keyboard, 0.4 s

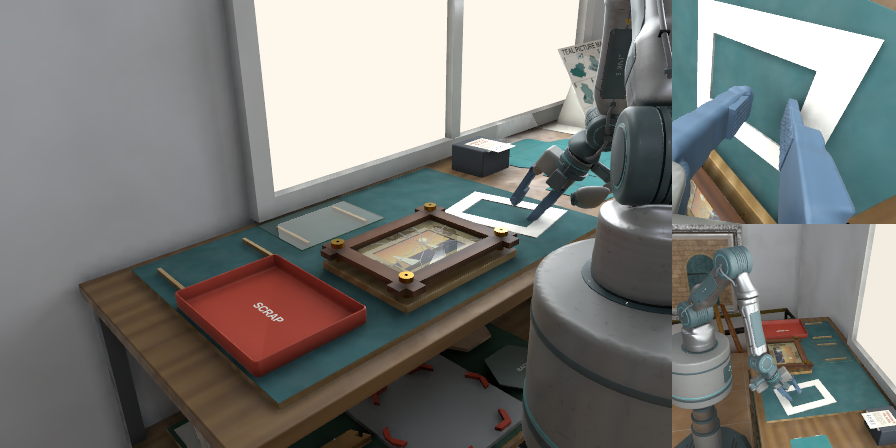R 400 528 1201, -41 85 34, 65 53 -54, 34. Base. Camera 557, -2 40 91, 100 6 0

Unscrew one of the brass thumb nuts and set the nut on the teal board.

> d40 s34
